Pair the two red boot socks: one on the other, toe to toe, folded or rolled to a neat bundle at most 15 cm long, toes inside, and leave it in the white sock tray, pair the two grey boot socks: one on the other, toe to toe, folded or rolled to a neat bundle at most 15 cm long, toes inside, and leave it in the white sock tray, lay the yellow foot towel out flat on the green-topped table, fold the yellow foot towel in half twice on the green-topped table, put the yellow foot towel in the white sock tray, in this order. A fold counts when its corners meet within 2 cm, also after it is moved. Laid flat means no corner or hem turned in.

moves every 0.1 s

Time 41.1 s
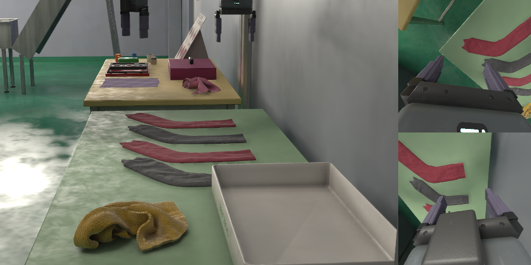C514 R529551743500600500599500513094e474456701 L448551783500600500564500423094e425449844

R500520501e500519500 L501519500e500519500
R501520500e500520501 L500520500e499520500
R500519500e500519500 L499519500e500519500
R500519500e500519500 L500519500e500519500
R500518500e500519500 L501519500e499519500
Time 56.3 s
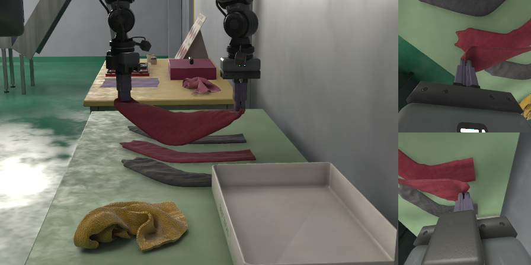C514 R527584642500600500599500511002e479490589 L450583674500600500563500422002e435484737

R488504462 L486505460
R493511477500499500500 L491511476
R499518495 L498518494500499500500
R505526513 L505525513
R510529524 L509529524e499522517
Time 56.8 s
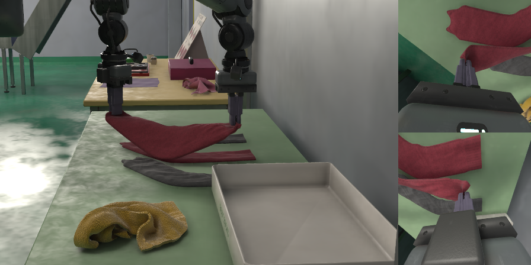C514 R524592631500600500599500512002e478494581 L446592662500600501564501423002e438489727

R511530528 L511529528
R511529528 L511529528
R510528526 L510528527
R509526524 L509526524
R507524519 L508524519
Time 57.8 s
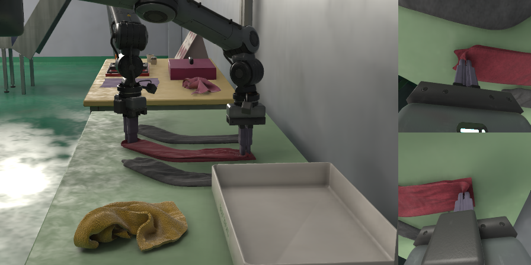C514 R532615650499600500599501512002e477513613 L453615682500600500564500423002e435503740

R506499502 L496499506
R506499501500500500529 L496499506500500500540
R505500500 L495499505500500500527
R505500500 L495499504
hold
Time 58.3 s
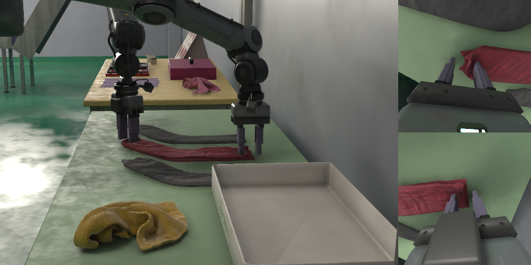C514 R534615650500600500599500512036e475514617 L450615685500600500564500423044e434503743

L499500501
R500500500
L500500500
hold
R500496500500500500522 L500496500
R500490500 L500491500
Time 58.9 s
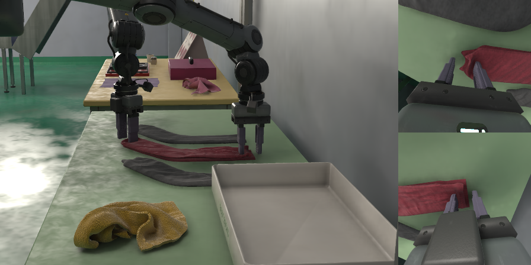C514 R535614651500600500599500513036e476513617 L450614685500600500564500423044e434502743

R495485501500502500500 L500484506
R486481505500504500500 L500477515e495479516
R474482509500508500500 L497477527
R462487514500512500500e506486473 L495482540
R453493517500514500500e503493476 L494485548500500501500
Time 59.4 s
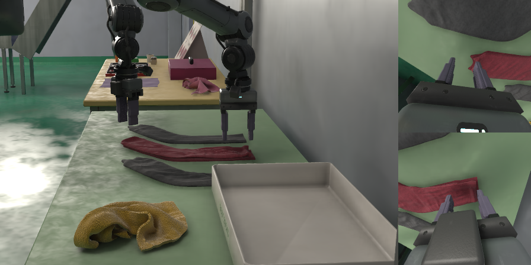C514 R524605654501600500600499500058e479505605 L449603697501600500564500423044e429493754

R450495518500514501500e501499483 L495486550
R450495517500515501500e500500489 L496486550
R450496517500515501500 L495486551
R449496518500515501500 L495487551
R450496518500515501500e500501504 L495487550e462497535
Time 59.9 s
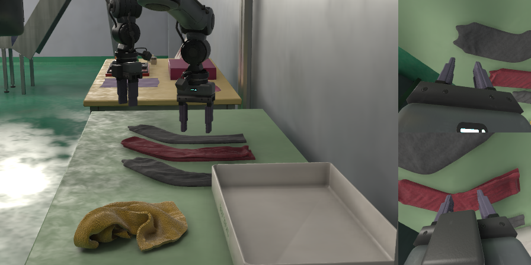C514 R496603664500600500596500472058e479506599 L446596725500600500564500423044e412485776

R450496518501516500500e500495509 L495487546e463500530
R450495518500516500500e501492514 L496490539e471497521
R451495517500515501500e498493519 L497493527e481494511
R451495517500515501500e498492523 L499496514e490497506
R452495516500515501500e497493527 L500499505
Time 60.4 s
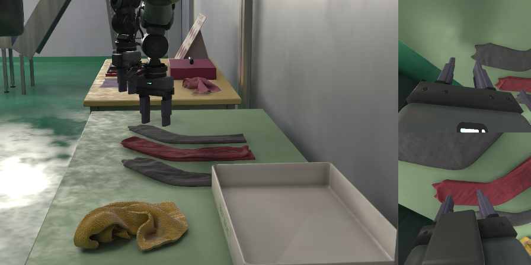C514 R471600673500600500585500448058e479502608 L445590743500600500564500423044e398484786

R453496515500515501500e496499526
R461497513500512500500
R474498509500508500500
R486498505500505501500
R495499502
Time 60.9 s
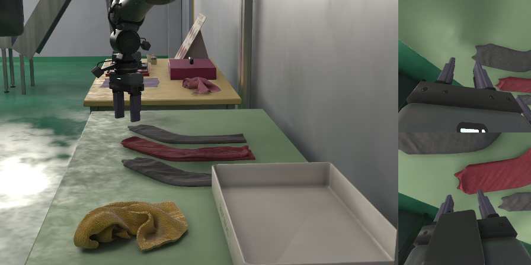C514 R451598680500600500572500430058e477503618 L444591743500600500564500423044e398484786

R499500501500500500500
hold
hold
R502506501499499499503
R503515503
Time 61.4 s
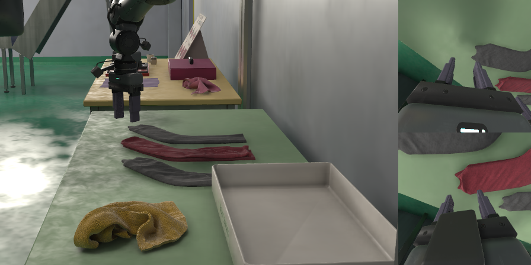C514 R450599681501600499572499430058e476504619 L445591743500600500564500423044e398484786

R503525506498498498500
R504531506497497498500
R504530505498498498503
R503525502499499498500e495512509
R501517500e497506506
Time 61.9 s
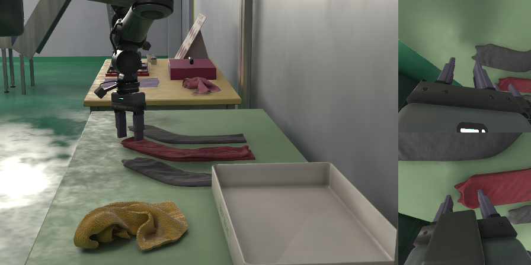C514 R452614683504600496574494433061e473512626 L445591743500600500564500423044e398484786

R501509500500499500484
R503503497
R505502494500500500468
R507502492
R508501491500501500460
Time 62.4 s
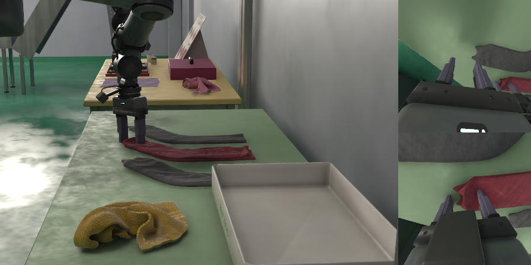C514 R454616682504600496574494434053e474512624 L445591744500600500564500423044e398484786

R507501491500500500461
R505501493
hold
R499502499
R499502499500501500493
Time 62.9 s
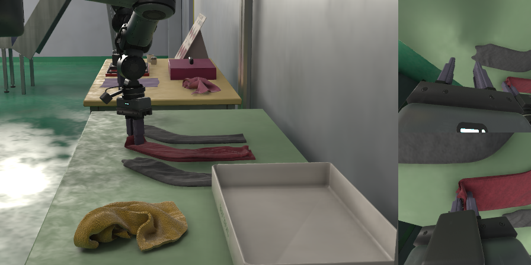C514 R457616679504600496575494434014e475512621 L445591743500600500564500423044e398484786

R499502499500501501493
R498502500500500501500
hold
hold
hold
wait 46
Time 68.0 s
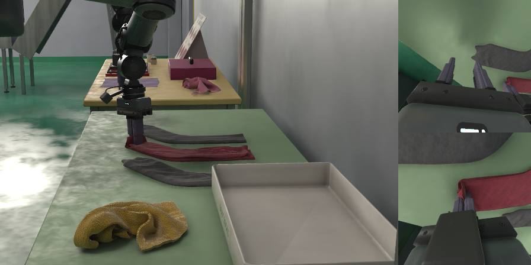C514 R457616679504600496574494433007e475512621 L445591743500600500564500423044e398484786

R502496498500498501500
R507488496500495501500
R515478492501492501500
R522469489501489501500
R529467486500487500500
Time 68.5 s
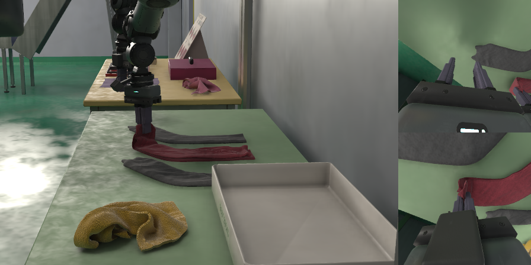C514 R465605675504600497583495445007e477505615 L445590743500600500564500423044e398484786

R533470485500487501500e506473477
R536475483500487501500e504475475
R539481481500487501500e502479477
R541489480500487501500
R542496480500486501500
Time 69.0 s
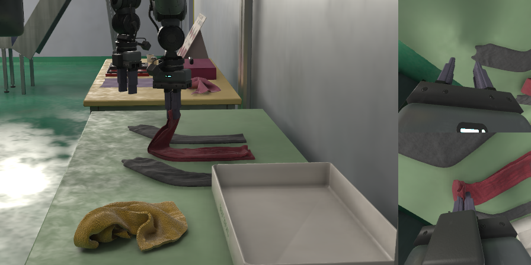C514 R486594665502600498594497467007e479492602 L445590743500600500564500423044e398484786

R542504481501486501500
R542511481501486501500
R539518481500486500500
R536524483500486500500
R531529486500486501500
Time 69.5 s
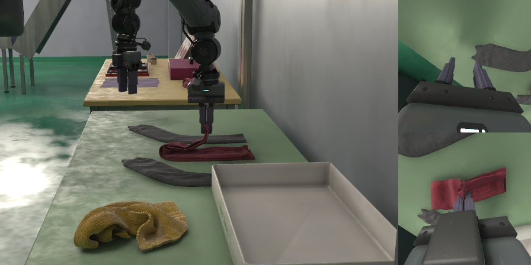C514 R508603654501600499600499494007e479495597 L445591743500600500564500423044e398484786

R526530488501487500500e501514508
R518524491501491500500
R510515495500494500530
R505507498
hold
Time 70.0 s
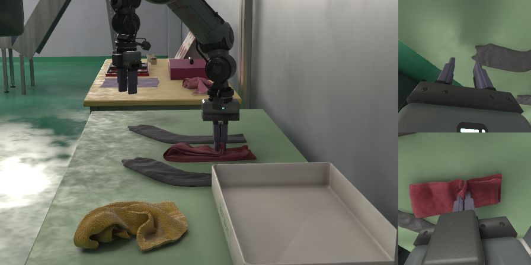C514 R515613651500600500600500506007e479501601 L445591743500600500564500423044e398484786

hold
hold
hold
R500499500
R500494500
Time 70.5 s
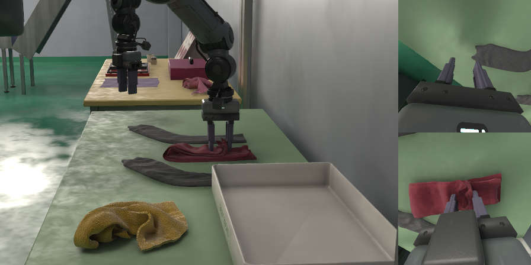C514 R515612651500600500600500506037e479501601 L445591743500600500564500423044e398484786

R498488499500500500524
R491481496
R483475492
R472475487500501500500
R463478483500502500500e496481467
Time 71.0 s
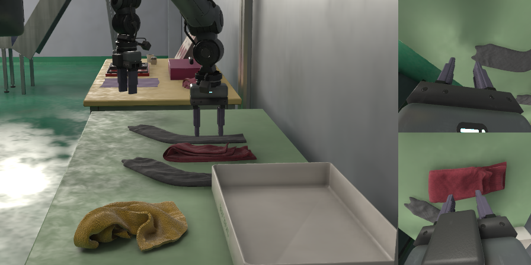C514 R505600647501600500600499505058e479493591 L445591743500600500564500423044e398484786

R460481481500502501500e495483468
R462483482e494487471
R473487488500501500500
R482493492
R491496497
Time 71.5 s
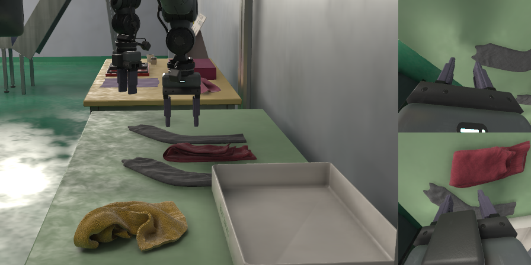C514 R489593640501600500600499503061e476487577 L444591743500600500564500423044e398484786

hold
R501500500
hold
R500501500
R497506503500499499500
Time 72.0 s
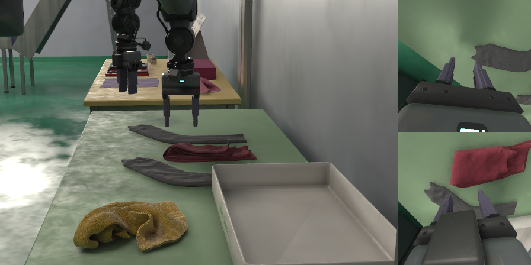C514 R489593640501600500600499503061e476487577 L445591743500600500564500423044e398484786

R494512506500497498500
R489522511501494495500
R485530514501492493500
R486532513500493494500
R491529511500495496500e504516518
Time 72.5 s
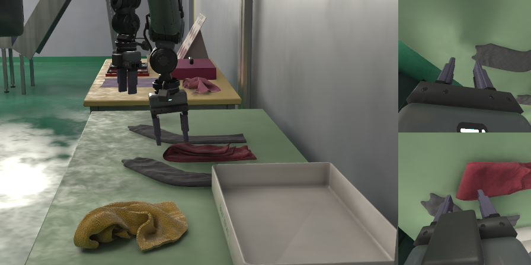C514 R483608646510600501598490515061e478495584 L444591743500600500564500423044e398484786

R497525506501497497500e502513511
R501521502
R502514499
R501508500500500500484
R505503501
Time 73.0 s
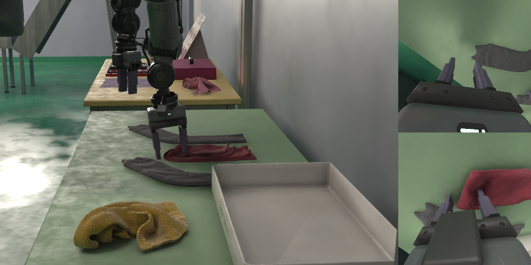C514 R483616647511599502598488517061e479500588 L445590743500600500564500423044e398484786

R508502502500500500469
R510501502
R512501502500500500460
R510501502500500500463
R507501501
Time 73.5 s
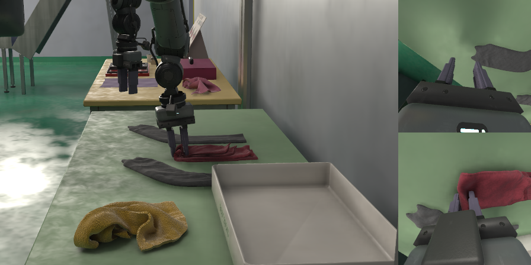C514 R489615648512599502598488517016e479500588 L445590743500600500564500423044e398484786

R503502500
R501502500500500500493
R500502500500500500493
hold
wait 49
R502497500500500501500
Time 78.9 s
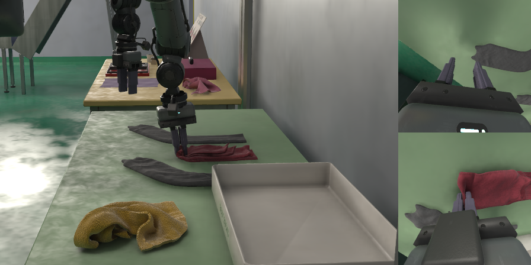C514 R489615648512599502598488517009e479500588 L445591743500600500564500423044e398484786

R507490500e499501494
R515479501500501502500e499497491
R521471501e500488494
R529469501500501502500e500481499
R534473502499501503500
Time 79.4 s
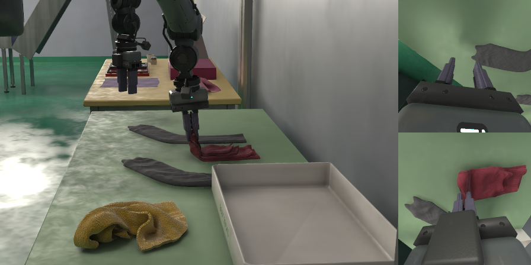C514 R496605648509600502598491516008e478495586 L445590743500600500564500423044e398484786

R539481503499501503500
R541491503499501503500
R541503502
R540514502500501502500
R534522502500501503500
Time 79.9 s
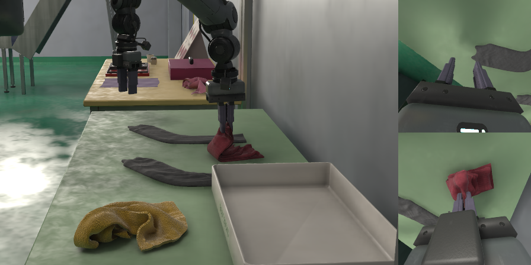C514 R519600649504600500599496515008e479496597 L445591743500600500564500423044e398484786

R528526501499501502500
R519522501
R511515501500500500536
R506508499
hold
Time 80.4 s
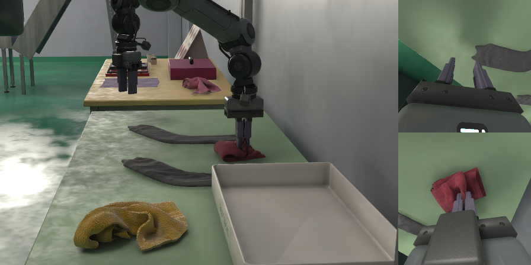C514 R530610650500600500599500514008e478506609 L445590743500600500564500423044e398484786

hold
hold
hold
hold
hold
R500499500
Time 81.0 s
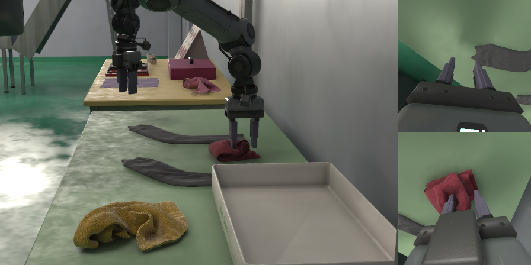C514 R530611650500600500599500514044e478506609 L445591743500600500564500423044e398484786

R500494500
R499488500500500500540
R495478496500500500540
R490470492500499500540e503473476
R483469486500499500540
